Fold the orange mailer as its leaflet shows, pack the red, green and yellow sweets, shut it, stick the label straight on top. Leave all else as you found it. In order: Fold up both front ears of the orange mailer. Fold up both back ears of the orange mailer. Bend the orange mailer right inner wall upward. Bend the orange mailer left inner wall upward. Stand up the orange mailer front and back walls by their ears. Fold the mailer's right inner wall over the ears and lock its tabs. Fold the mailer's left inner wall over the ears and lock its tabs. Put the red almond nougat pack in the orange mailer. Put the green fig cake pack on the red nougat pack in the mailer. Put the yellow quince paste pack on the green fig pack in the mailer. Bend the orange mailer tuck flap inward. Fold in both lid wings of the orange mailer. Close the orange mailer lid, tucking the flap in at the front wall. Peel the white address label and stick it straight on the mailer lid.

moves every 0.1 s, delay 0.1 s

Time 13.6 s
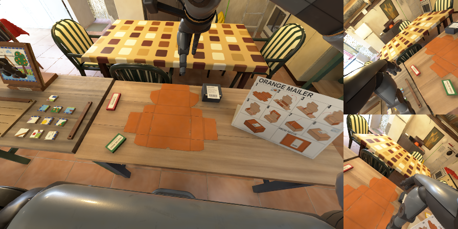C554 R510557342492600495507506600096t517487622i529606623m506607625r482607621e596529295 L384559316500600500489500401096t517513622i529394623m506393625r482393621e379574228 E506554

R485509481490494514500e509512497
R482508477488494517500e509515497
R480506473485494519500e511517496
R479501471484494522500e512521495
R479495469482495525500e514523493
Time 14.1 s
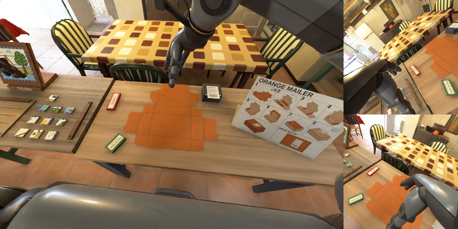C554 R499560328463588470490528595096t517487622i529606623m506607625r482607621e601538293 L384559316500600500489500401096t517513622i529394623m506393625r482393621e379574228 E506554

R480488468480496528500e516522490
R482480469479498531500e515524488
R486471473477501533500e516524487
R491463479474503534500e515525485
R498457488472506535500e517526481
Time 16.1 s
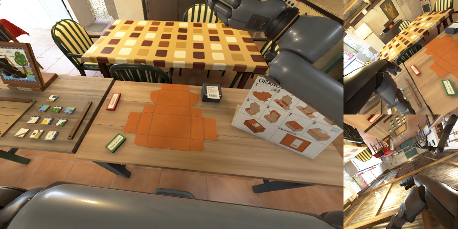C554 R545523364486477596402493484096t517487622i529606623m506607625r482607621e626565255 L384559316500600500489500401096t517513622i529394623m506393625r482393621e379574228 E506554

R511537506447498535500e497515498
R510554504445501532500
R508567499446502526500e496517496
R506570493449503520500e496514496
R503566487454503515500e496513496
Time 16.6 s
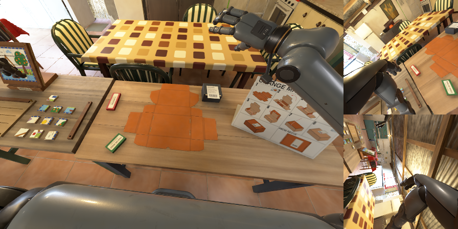C554 R549556364477561576422441523096t517487622i529606623m506607625r482607621e624574253 L384559316500600500489500401096t517513622i529394623m506393625r482393621e379574228 E506554

R502565483460502509500e496513496
R505566481467501501500e497511496
R508567481473500494500e498509495
R511564481477498491500e498508496
R511556481482497490500e498507496
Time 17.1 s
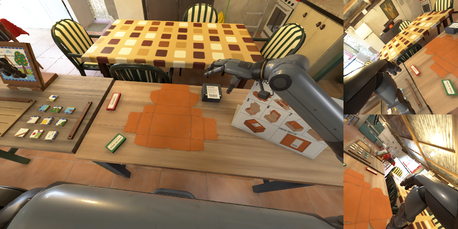C554 R552590354477592533425462554096t517487622i529606623m506607625r482607621e622579251 L384559316500600500489500401096t517513622i529394623m506393625r482393621e379574228 E506554

R510547482485497491500e498506497
R507537483488497493500e498505497
R505526487492497495500
R504516491495498497500
R503507496497499498500
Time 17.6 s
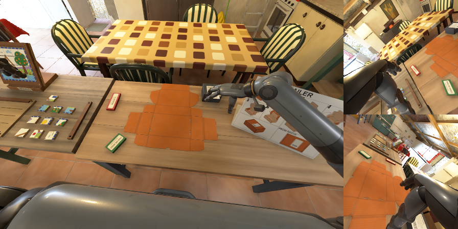C554 R557612344488599509418485556096t517487622i529606623m506607625r482607621e621583249 L384559316500600500489500401096t517513622i529394623m506393625r482393621e379574228 E506554

R501502499
hold
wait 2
Lm500505500r500501500
Lm500529496r502518501
Li500501500m500553478r504547491
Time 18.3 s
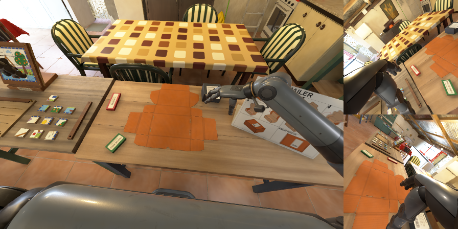C554 R557613344489599508418486556096t517487622i529606623m506607625r482607621e621582249 L384559316500600500489500401096t517513622i529394623m506397625r482394621e379574228 E506554

Lm500553461r505562462
Lm500532457r503545447
Lm500511472
Lm500501489r500502481
Lm500501496
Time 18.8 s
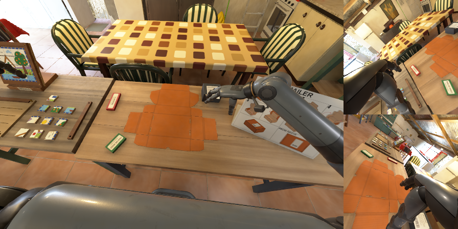C554 R557613344489599508418486556096t517487622i529606623m506607625r482607621e621582249 L384559316500600500489500401071t517513622i529395624m506456577r487460570e379574228 E506554

Lr500500498
Rm500495500r500499500
Rm500471496r502482501
Rm500447478r504452490
Ri500499500m500447461r505438462
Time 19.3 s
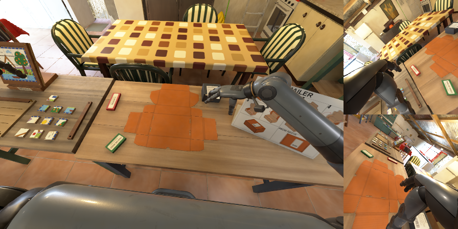C554 R557613344489599508418486556087t517487622i529606623m506576619r484584621e621582249 L384559316500600500489500401071t517513622i529395623m506457575r487460567e379574228 E506554

Rm500468457r503456451
Rm500489472r501482462
Rm500499489r500497480
Rm500499496r500500492
R500501499t500502501i499494502r500500495 L501500500t500498501i499506502
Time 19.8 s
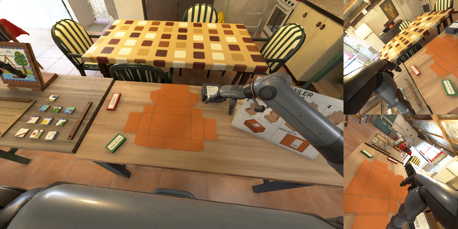C554 R557613344489599508418486556071t517487622i529605624m506544576r487540569e621582249 L384559316500600500489500401071t517513622i529395623m506457575r487460567e379574228 E506554

R497505495500499501500t500507502i499487502 L505505501500503500500t500493502i499513502
R494511489500497501500t500511502i499484499r500500499 L510511502501506499500t500489502i499516499
R489521480500493501500t500511501i499489497 L518521503501510499500t500489501i499511497
R485530472501491501500t500511498i500491490 L526529505501514498500t500489498i499509490
R482535467501490501500t500510493i500496493 L531535506502517498500t500490493i500504493
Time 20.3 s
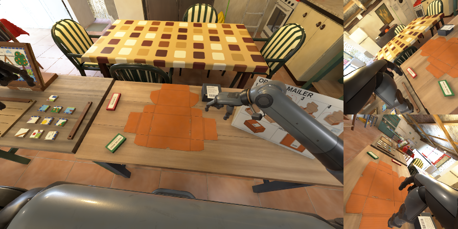C554 R553622336487599507414485548047t517501624i527586621m506543575r487540566e621585243 L392568318502600501475501403047t517499624i527414621m506457575r487460567e381579227 E506554

R481538466500489501500t500511488i500496493 L533537506502519498500t500490488i500504493
R481541469500488501500t500504493i500498496 L533537506502519498500t500496493i500502496
R483543474500488502500t500503495i500499499 L533537507502519498500t500497495i500501499
R487546483500490501500t500502501i500496498m500500499 L533537507502518498500t500498501i500504498m500500499r500500499
R491547492500492501500t500501498i500500499m500501500 L533537507502518498500t500499498i500500499m500499500
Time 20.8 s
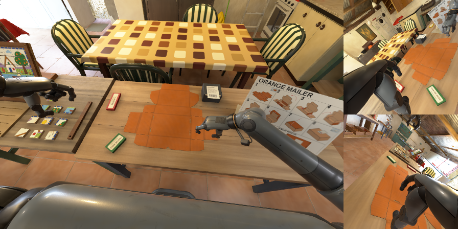C554 R543645321484599505406483529035t517511614i527581614m506543575r487540566e618592237 L410588322506600503443506418035t517489614i527419614m506457575r487460567e386587225 E506554

R495543497500495501500t500501500i500498500 L533537507502519498500t500498500i500502500
R498537500t500500498i500502500m500500501 L533537507502519497500t500500498i500498500m500500501
R499526501501499500500 L532537507502518497500i500499500
R500516501 L532537506502518498500
R500508500 L533537506502519498500
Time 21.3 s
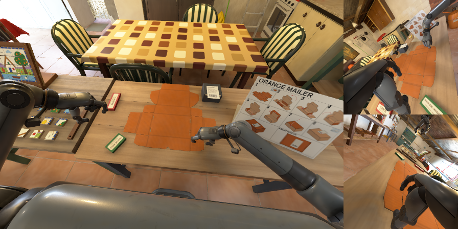C554 R542662321483598504405482524034t517512612i527581613m506544575r487540566e613598239 L428609325511599503418510443035t517488612i527419613m506456575r487460566e388591229 E506554

L533537507502519498500
L532537507502518498500
L532537507502518498500
R501500500 L531538506502518498500
L529539506502518498500
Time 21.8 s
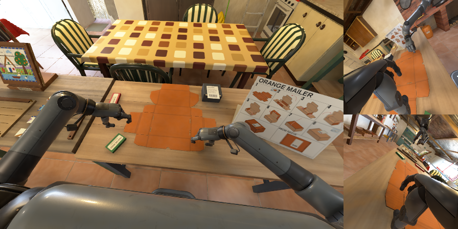C554 R542663321483598505405482524034t517512612i527581613m506544575r487540566e612599238 L446630329515599501404515476035t517489612i527419613m506456575r487460566e390596241 E506554

L524542506502516498500
L520545506502513498500
L514545505502508499500
L508543504501504500500
L503536503
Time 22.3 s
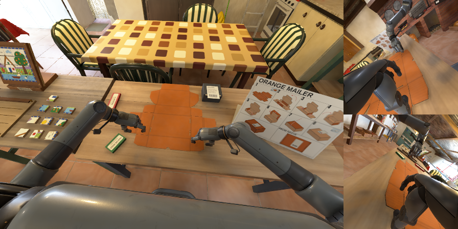C554 R542663321483598505405482524034t517512612i527581613m506544575r487540566e612599238 L455654332517598500402517497035t517489612i527419613m506456575r487460566e397603251 E506554

L501528501
L500517500
L500508500
L500503500
L500501500
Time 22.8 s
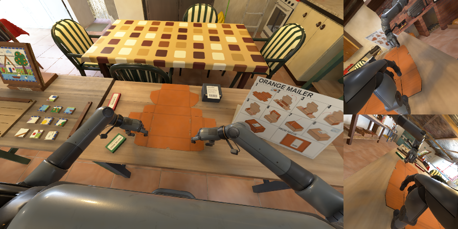C554 R542663321483598505405482524034t517512612i527581613m506544575r487540566e612599239 L456663332517598500402517497035t517489612i527419613m506456575r487460566e399605251 E506554

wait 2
R500501500 L500501500
R500503501 L500503500
R500505502 L499505500
R500505502499500499500 L499506500
R500504501 L499506499
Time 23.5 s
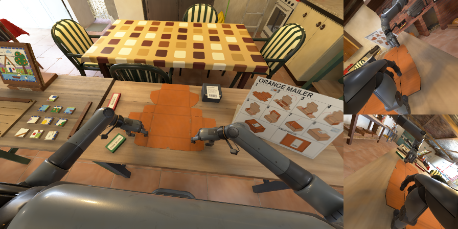C554 R542665321483598504405482524034t518512612i527581613m506544575r487540566e612599239 L455665332517598500402517497035t517489612i527419613m506456575r487460566e399606251 E506554

hold
R498502500t499499500 L501503499
R495502500 L504502499
R492501500 L507502499
R491501500 L509501499t500501501
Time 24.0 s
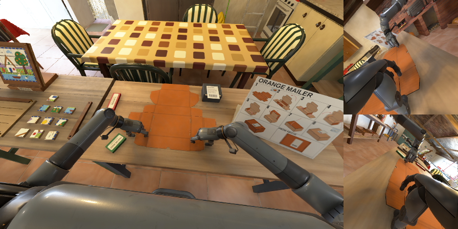C554 R541665322484599504404484524035t517511611i527581613m506544575r487540566e611600240 L456665332517599501401517497034t517488611i527419613m506456575r487460566e400606252 E506554

R492500501 L509500499
R493500501t500501501 L508501499
R494501501 L506502499
Lt501496500
Rt500504500 Lt501495499
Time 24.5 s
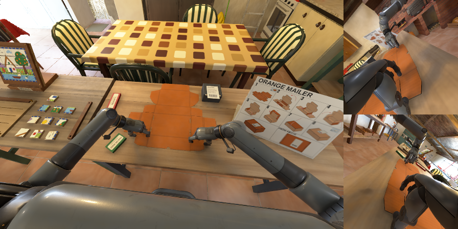C554 R539664322485599504404484525038t517508613i527581613m506544575r487540566e611600241 L458665333516599501401516497039t517492613i527419613m506456575r487460566e400606252 E506554

Rt500505499 Lt501494499
Rt500506499 Lt501494498
R495501500 L505501499t501493498
R493497500t501507498 L507497498
R490491500500501503500 L510491498499498497500t501493498
R486483501501503503500t501508497 L514483498499496497500t502492497
R482478502501506503500t502510496 L518478498499494497500t502490496
